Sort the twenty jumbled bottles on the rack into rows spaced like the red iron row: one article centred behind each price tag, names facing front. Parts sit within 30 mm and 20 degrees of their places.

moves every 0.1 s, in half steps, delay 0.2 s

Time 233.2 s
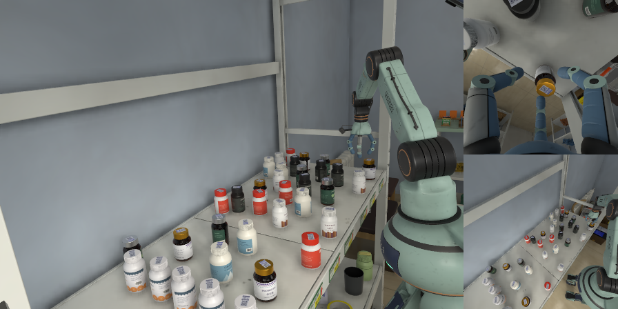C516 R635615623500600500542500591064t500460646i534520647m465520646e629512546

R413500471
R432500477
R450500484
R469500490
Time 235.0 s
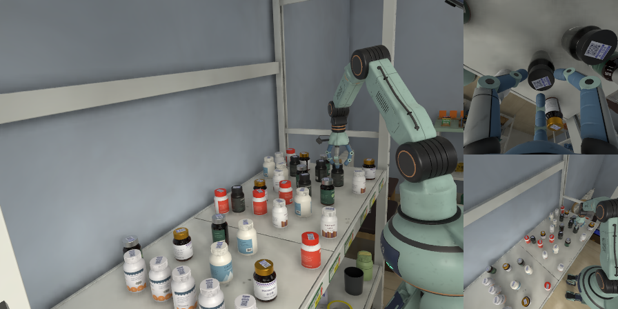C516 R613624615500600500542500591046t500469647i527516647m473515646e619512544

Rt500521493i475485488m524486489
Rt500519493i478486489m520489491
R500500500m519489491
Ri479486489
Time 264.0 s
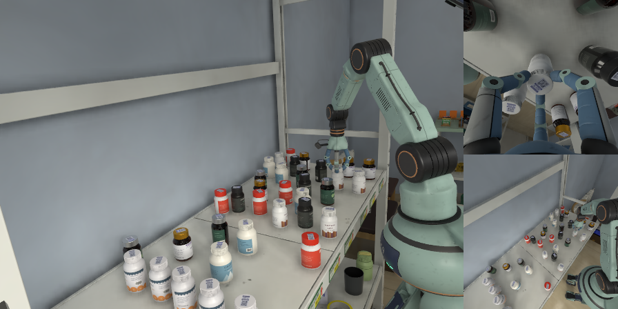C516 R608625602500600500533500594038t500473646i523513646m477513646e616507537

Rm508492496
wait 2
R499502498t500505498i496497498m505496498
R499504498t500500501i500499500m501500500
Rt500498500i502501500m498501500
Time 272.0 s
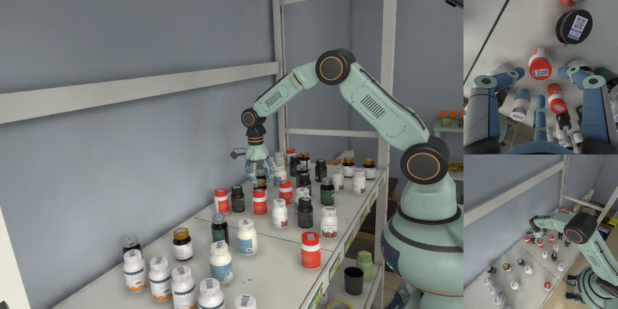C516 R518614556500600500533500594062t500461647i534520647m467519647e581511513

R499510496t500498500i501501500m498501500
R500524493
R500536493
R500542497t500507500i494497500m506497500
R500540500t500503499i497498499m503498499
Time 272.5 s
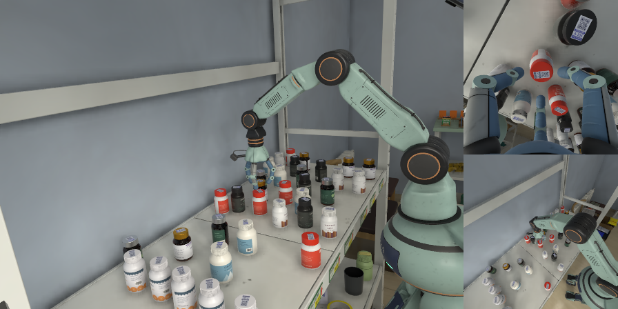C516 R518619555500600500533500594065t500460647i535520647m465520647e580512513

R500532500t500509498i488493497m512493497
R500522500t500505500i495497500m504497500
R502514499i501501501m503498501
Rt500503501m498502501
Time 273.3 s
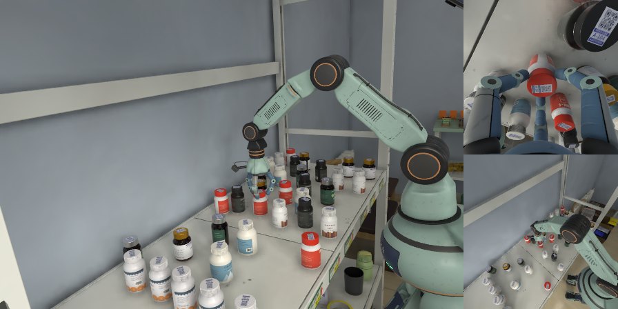C516 R518627555500600500533500594045t500471646i528516646m474515646e577515515

R500486500m522489490
R500486500
R500488500
R500492500
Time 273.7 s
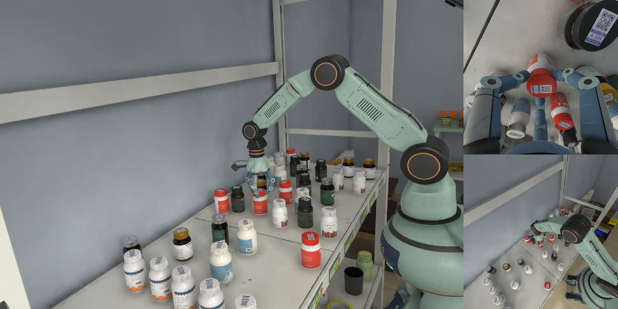C516 R518625555500600500533500594042t500471645i526515646m475513645e578514515

R500496500
hold
hold
R499500516
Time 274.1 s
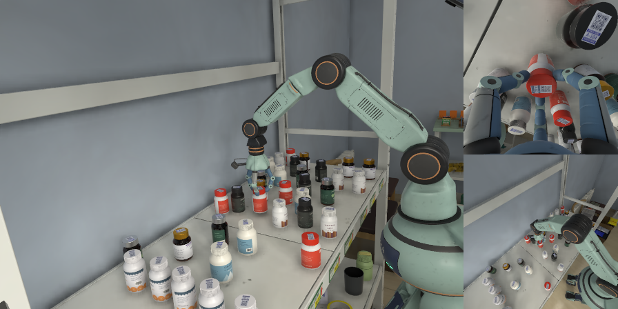C516 R518624555500600500533500594042t500471645i526515646m475513645e578514514

R499500533
R500502544
R499504547
R498510536
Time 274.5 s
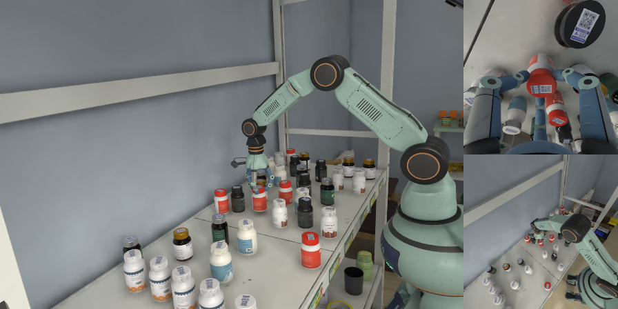C516 R518624561500600500533500594042t500471645i526515646m475513645e577516518

R498514518
R499512506
R501508502
Ri478486489
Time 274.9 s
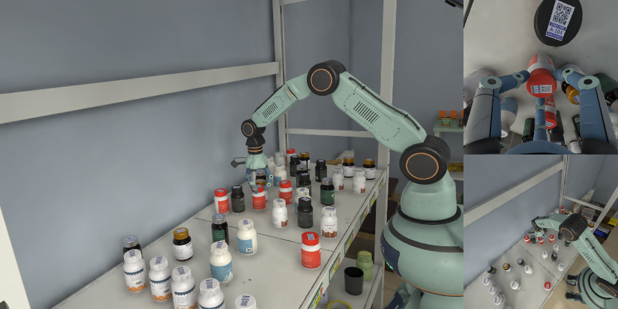C516 R517627566500600500533500594042t500471645i526515646m475513645e576520521

hold
hold
R500502500t500511496i485491494m514493494
R500504500t500503499i496498499m503498499
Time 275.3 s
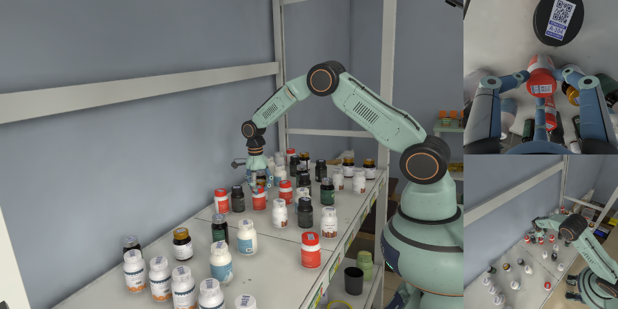C516 R517627566500600500533500594042t500471645i527514646m475513645e576520521

Rt500499500i501501500m499501500
R500502500t500497500i503502500m497502500
R500492500t500493500i505503500m494504500
R498478497t500490501i508505501m491506501
R491460487i506504501m493505501
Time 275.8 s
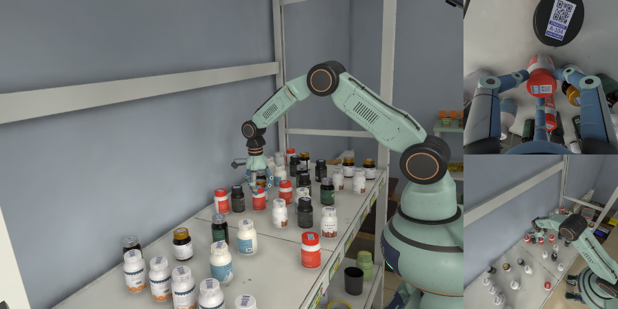C516 R517627566500600500533500594048t500469646i529516646m473515645e576519521

R482450471500498500500i503502501
R464458440500496500500t500499500i500501500
R450470413500496500500
R441482400499496498500
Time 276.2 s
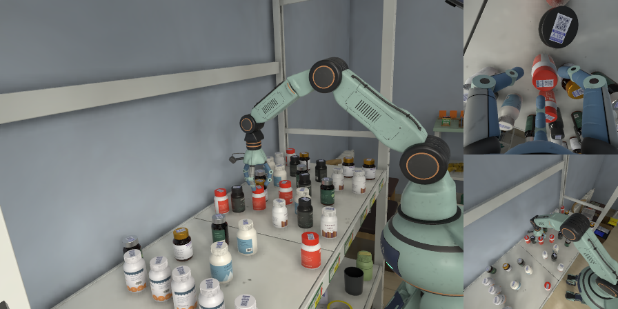C516 R514618562500600500532500595065t500460647i535520647m465520646e577516516

R440488398499494498500
R440494398500494500500
R440498398498494501500
R440500398498494501500
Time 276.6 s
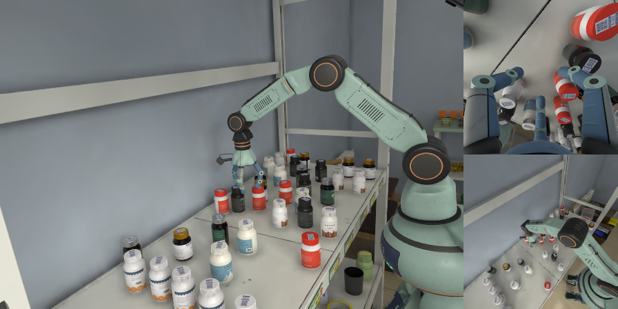C516 R500614536501600501528499596064t500460646i535520647m465520646e573515505

R441500400
R444502407498496501500
R451500417498496501500
R461500435
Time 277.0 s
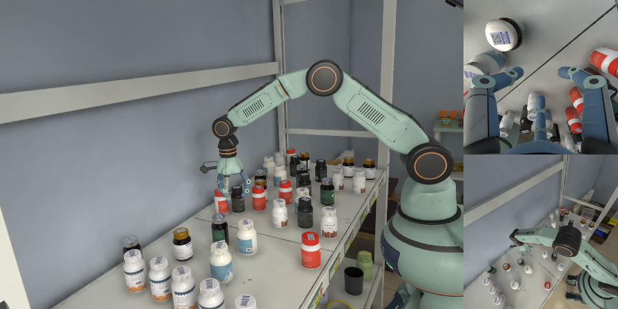C516 R488614514500600500524500597064t500460646i535520647m465520646e566519497

R472500454500498500500
R483500473
R492500486
hold
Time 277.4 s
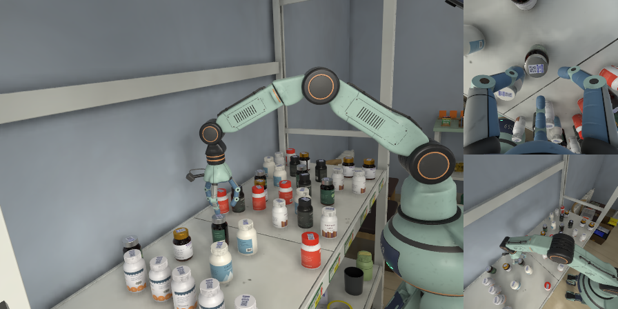C516 R482614503501600500523499597064t500460646i535520647m465520646e562523492

hold
hold
R499514496
R499530491t500506500i495497500m505497500
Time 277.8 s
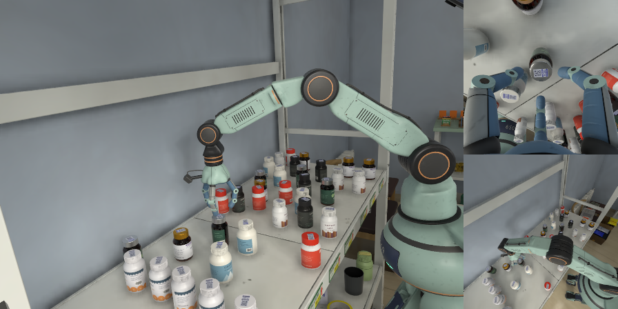C516 R481614502500600500523500597064t500460646i535520647m465520646e562523492

R498536494t500512500i489494500m510494500
R499536498t500512500i490494500m510494500
R500528500t500503500i496497499m504498500
R500518500t500506498i491495497m508495498
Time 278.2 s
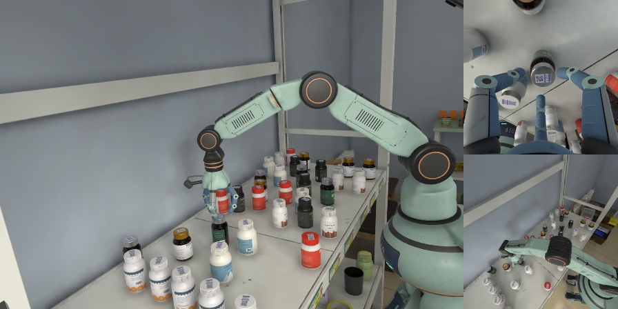C516 R481621501500600500523500597050t500468647i529517647m471517646e560526491

R500510500t500506498i491494497m508495497
Rt500508498i490494497m510495497
Rt500508498i489494497m510495497
Rt500508497i488493495m511494496
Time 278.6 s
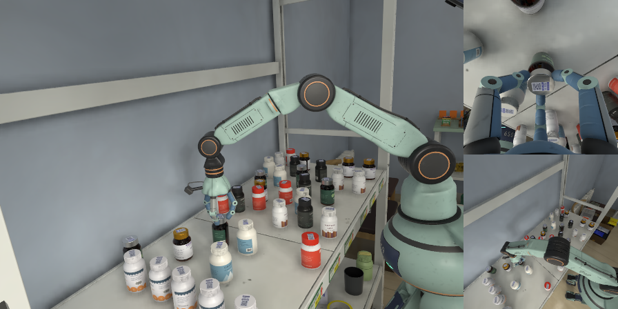C516 R481624501500600500523500597041t500472646i525514646m475514646e560527491

Rt500509497i486492495m512493496
R502500499t500510497i485491494m513493495
R502484499
R500468500t500512496i484490493m515492494
R500458500t500513495i483490492m516491493
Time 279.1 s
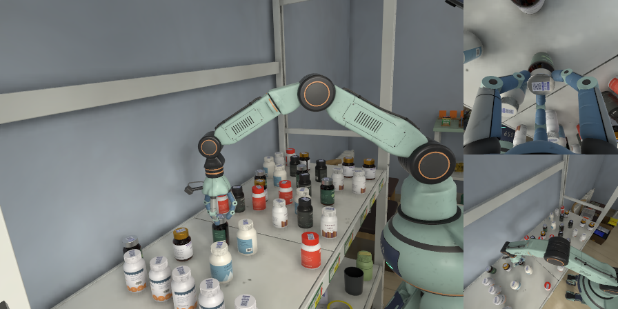C516 R481622501500600500523500597040t500472646i525514646m476514646e560526491

R500460500i482489492m517491493
R500476500t500514494i480489491m518490492
R500492500t500515494m519490491
Ri479488490
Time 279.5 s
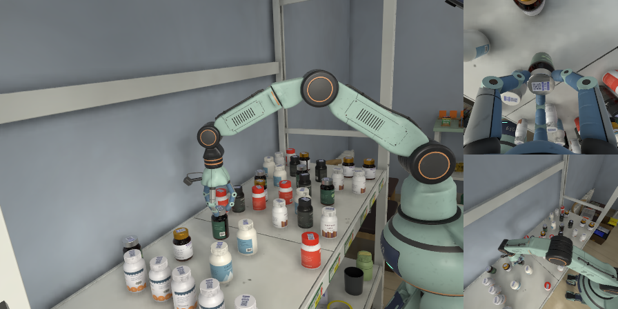C516 R481615501500600500523500597040t500473646i525514646m476514646e562523491

Rm520490491
R501498502
R502482503500494500500
R507464510500486500500
R519448526500476500500
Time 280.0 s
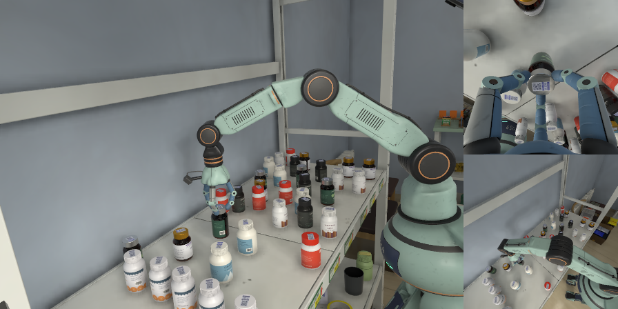C516 R482612502500600500519500598039t500473646i524514646m476514646e563523491

R535440546500466500500
R550440567500452500500
R562450583500442500500
R569462593499436498500
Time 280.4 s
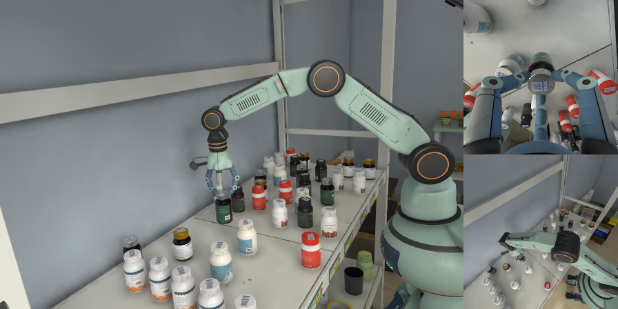C516 R488602511500600500495500600039t500473646i525514646m476514646e570515495

R573472595499430498500
R572482594500426500500
R568488592502426499500
R566492588500426497500
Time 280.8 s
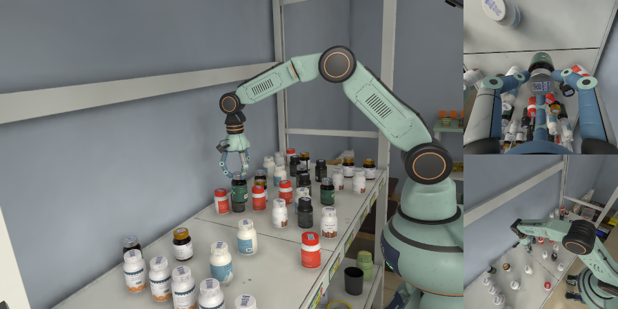C516 R503595532499600499446500584039t500473646i525514646m476514646e581507501

R566496588500424497500
R564496587500424500500
R565498584500426500500
R566500586502426499500
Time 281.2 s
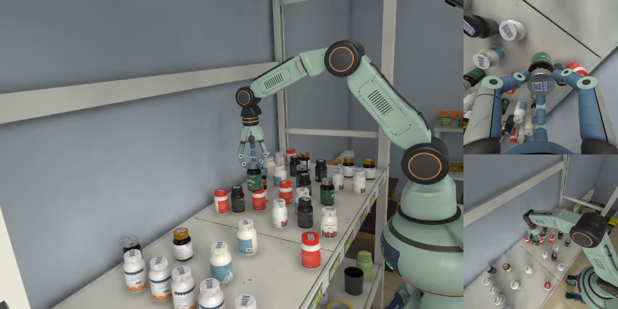C516 R519594554499600499406500535039t500473646i525514646m476514646e587505508

R564500587502426499500
R566500588502424499500
R567500590500424500500
R571500592500426500500
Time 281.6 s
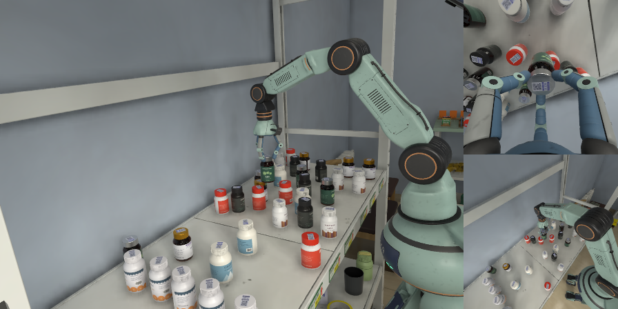C516 R532594572500600500401500486039t500473646i525514646m476514646e592505515

R568506589502428499500
R554536572502430499500
R535568549502434499500
R516588523502446499500
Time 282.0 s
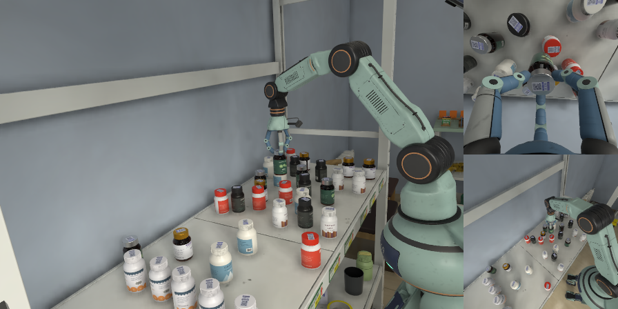C516 R545597591500600500423499436039t500473646i525514646m476514646e595508525

R506592508500456500500
R500580500500466500500
R502564499500476500500
R502544499503488500500
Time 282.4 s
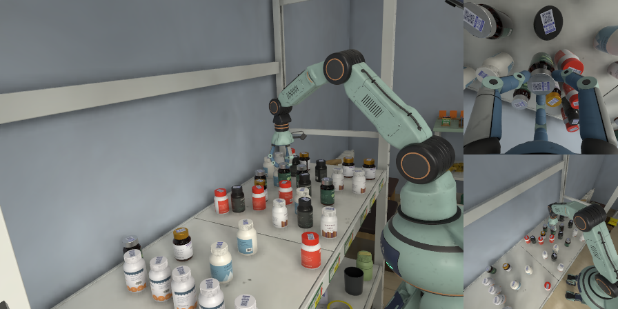C516 R548616594500600499449500414039t500473646i525514646m476514646e592514531

R500530500503496500500
R499518498
R500510500
R500504500
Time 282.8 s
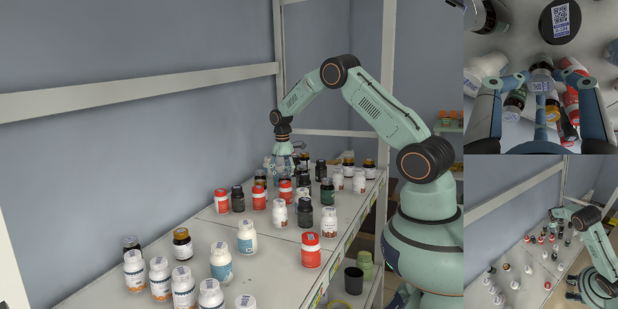C516 R548624594500600500455500411039t500473646i525514646m476514646e590516533

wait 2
Rt500511496i484491493m515493494
R500500500t500504499i494497498m505497498
Rt500499500i501500500m499500500
R500498500t500497500i503501500m497501500
R500488500t500495500i504502500m496502500
R503476500500502500500t500490500i508505500m491505500
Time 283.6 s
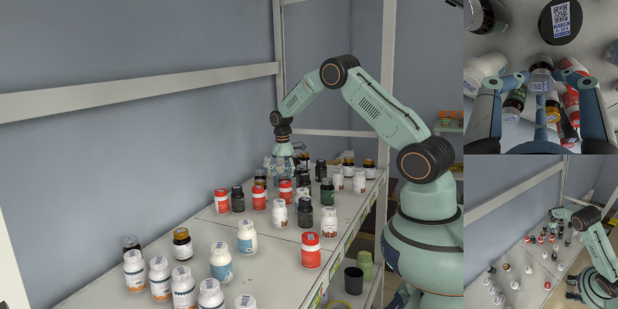C516 R548624594500600500455500411044t500471646i527515646m475515646e590516533

R513462498500516500500
R527458493500534500500i504503500m495503500
R543468489500554500500
R557484487498570501500
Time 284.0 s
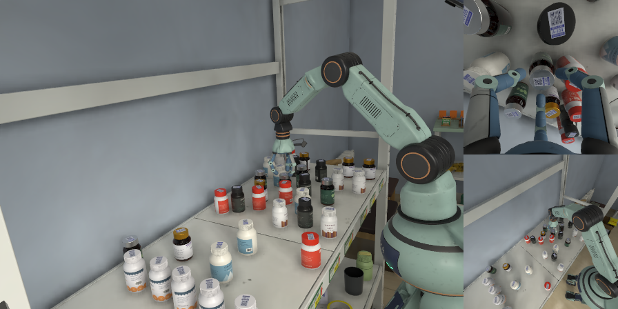C516 R550618594500600501447500415061t500462646i533519646m467519646e593512530

R558494485498570501500
R552498487499562498500
R546500489499550498500
R537500490499536498500
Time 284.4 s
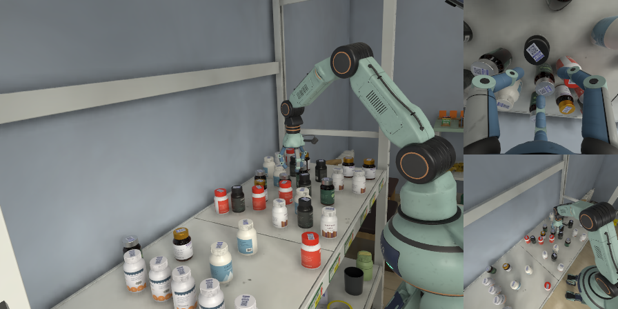C516 R562614591499600500413499451062t500461646i534520646m467519646e600506526

R525500494500522500500
R514500495500510500500
R506500498499504498500
hold
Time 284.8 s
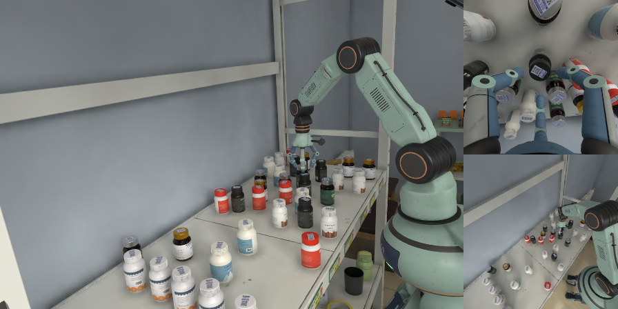C516 R569614589499600500404499474062t500461646i534520646m467519646e602504525

hold
hold
R498510501
R500520503
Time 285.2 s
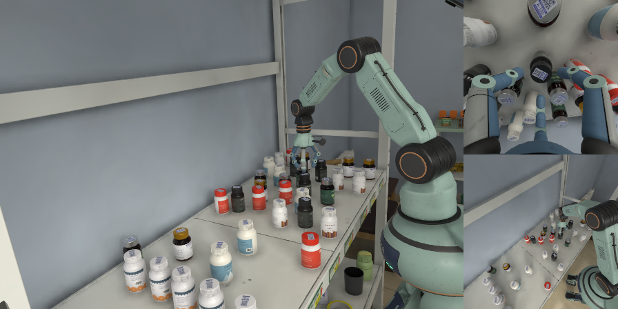C516 R569614589500600499403500474062t500461646i534520646m467519646e602504525

R500530503
R500536500t500505500i495497500m504497500
R500532500t500511500i490494500m510494500
R500526500t500511500
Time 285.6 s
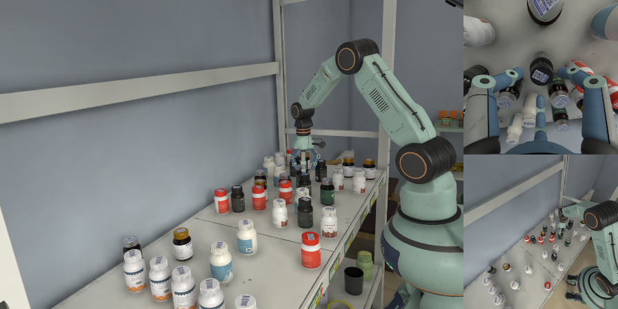C516 R569619590500600499403500474062t500461646i534520646m467519646e601506528

R500518500t500504499i494496498m506497498
R500512500t500509497i487492495m513493495
Rt500515494i479488490m520488490
Rt500517493i478488489m521488490
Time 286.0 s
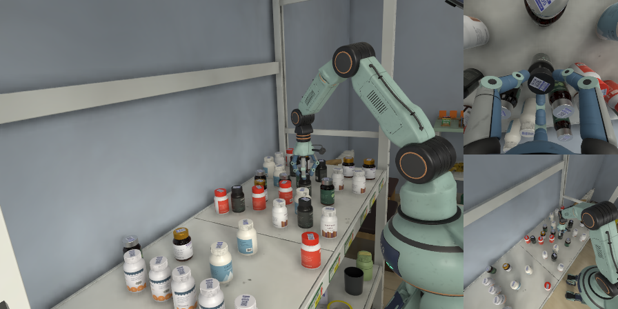C516 R569624590500600499403500474043t500471646i526515646m475514645e600508529

Ri479488490
R500500500m520489491
R500484500t500515494
R500468500
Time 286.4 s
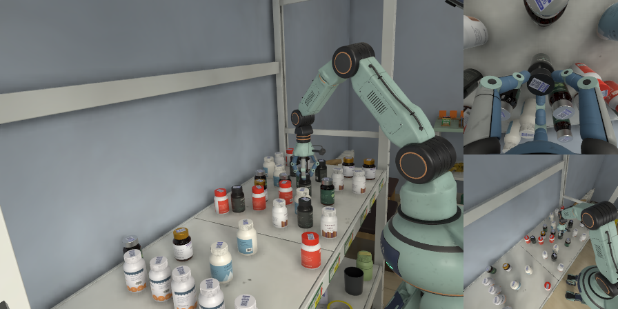C516 R569625590500600499403500474039t500472645i524514645m476513645e600508529

R500458500
R500460500
R500476500
hold
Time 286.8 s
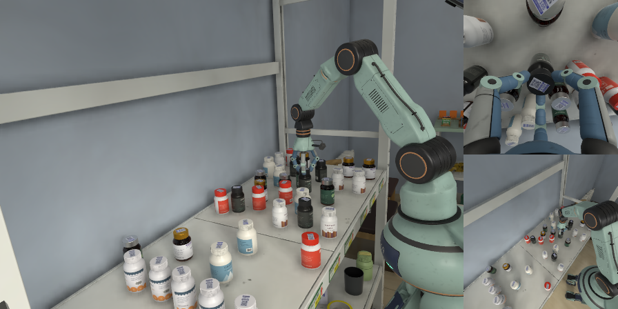C516 R569616590500600500403500474039t500472645i524514645m476513645e602505526

hold
R499482498
R495458496500496500500
R485436489501494502500
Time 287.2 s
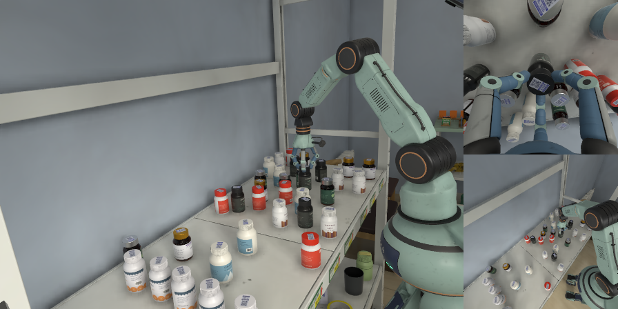C516 R569615589500600499403500474039t500472645i524514645m476513645e602504525

R472422478500492500500
R450418462500488500500
R431422448500484500500
R417434439500484500500
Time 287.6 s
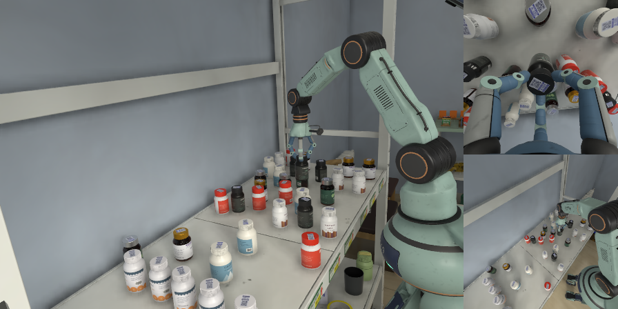C516 R561596583500600500406500466039t500472645i524514645m477513645e604500517

R411448433499484498500
R406462430500482500500
R403472427498480501500
R402482425498480501500
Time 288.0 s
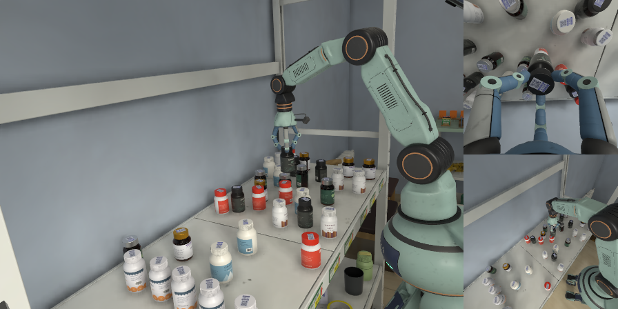C516 R544586569500600501410501455039t500472645i524514645m477513645e600498509

R402494428498480501500
R416518437498480501500
R435548450498482501500
R463584472498484501500
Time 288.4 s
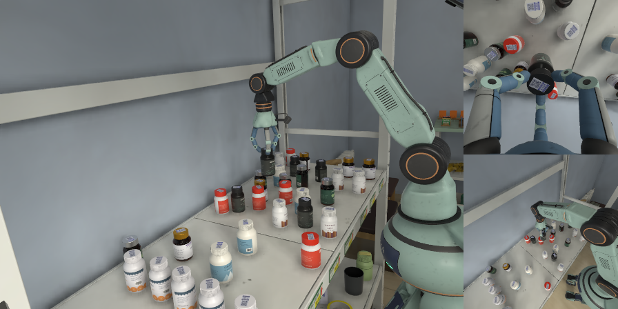C516 R522587552501600500419501441039t500472645i524514645m477513645e592501506

R486612490498484501500
R496614498500486503500t500516494i480487491m519488491
R500598500501488502500
R502580499500492500500
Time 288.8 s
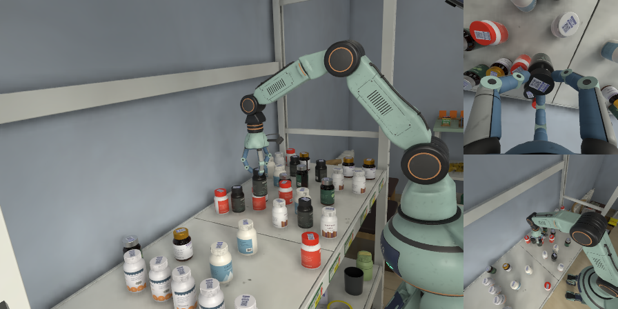C516 R518607549500600500426500433039t500472645i524514645m476513645e584507508

R502566499500494500500
R500548500
R500532500
R500518500
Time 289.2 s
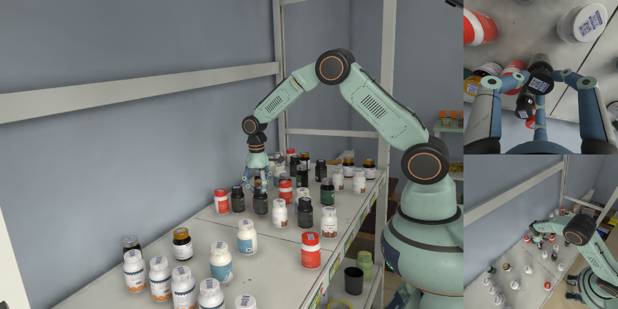C516 R518622549501600500429500429039t500472645i524513645m476513645e579512511

R502510499
R500504500
hold
hold
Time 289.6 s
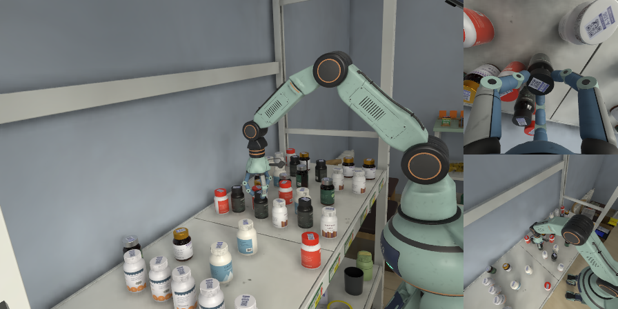C516 R518625549500600500429500429040t500471645i524513645m476513645e578513512

Rt500512495i485491493m515491493
R502502499t500504498i495497498m505497498
Rt500499500i501500500m499500500
R500500500t500497500i503501500m498502500
R500490500t500495500i504502500m496502500
R500478500t500491501i509505501m492505501
R489460498501500502500t500493501i507505501m493505501
R475448496
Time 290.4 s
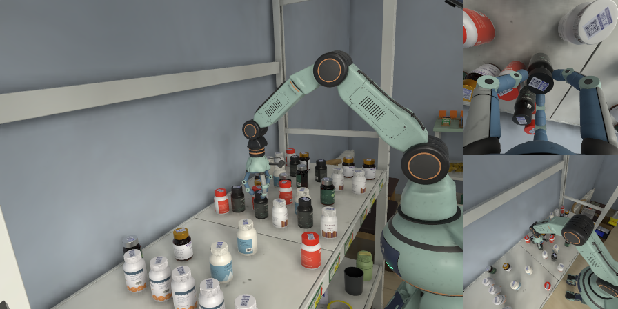C516 R518622549500600500429500429050t500466646i529516646m472515645e579512511

R441454490502500506500
R409468486503500508500
R395484484504500509500
R392494483503500510500
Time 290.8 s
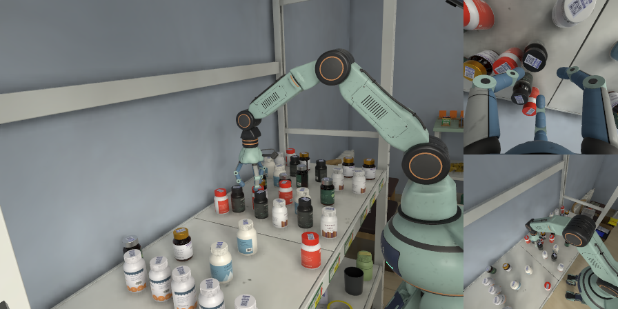C516 R503612546496600502429498429061t500462646i533519647m467519646e577513509

R401498485503500510500
R412500487504500509500
R431502490
R450502492501500504500
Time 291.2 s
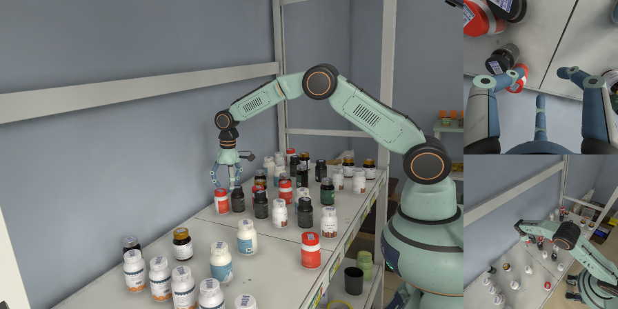C516 R484612543490599504429496429061t500462646i533519647m467519646e566524509

R469500495
R486500498
R494500499501500502500
hold
